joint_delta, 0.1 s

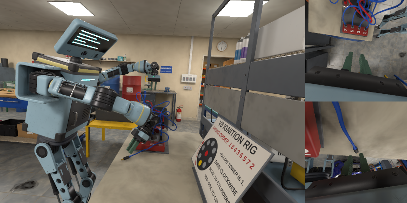R joints 96 13 -113 65 104 -101 15, 446 -174 52, -49 -36 -80, 58 -81 0, 21. L joints 140 52 -123 71 -54 91 100, 517 401 352, -1 -26 -96, -100 7 -1, 21. Torso joints 494. Base. Camera 610 -932 455, -7 98 -16, 100 8 5

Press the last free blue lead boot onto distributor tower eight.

R499501500503498503502500 L498499500499500499499500 B500500500
